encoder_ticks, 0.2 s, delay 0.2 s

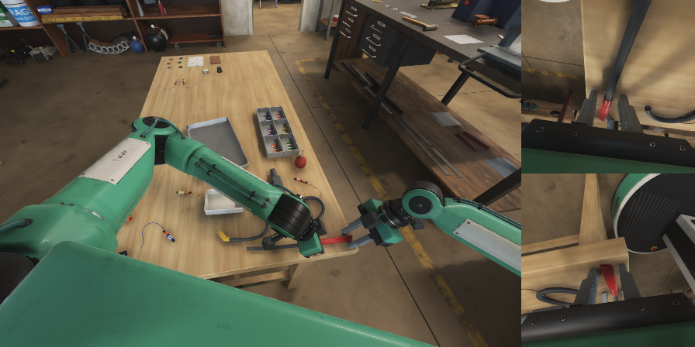R joints 50 58 -69 121 90 -71 -57, 417 -174 745, -19 46 -87, -93 -37 0, 32. L joints 74 20 -104 125 45 -61 47, 382 -85 745, 19 -46 -87, 93 37 0, 32. Torso joints 528. Base. Head 14 50. Camera 129 18 1314, 62 16 -77, 24 -97 0
2614,2706,1265,3423,3071,1241,1400,32,2889,2273,868,3467,2558,1349,2580,32,528,0,0,2048,2209,2619

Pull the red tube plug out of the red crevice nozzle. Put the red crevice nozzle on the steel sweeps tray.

2613,2705,1265,3424,3071,1241,1401,2,2889,2272,867,3466,2558,1349,2580,4,528,0,0,2048,2209,2619
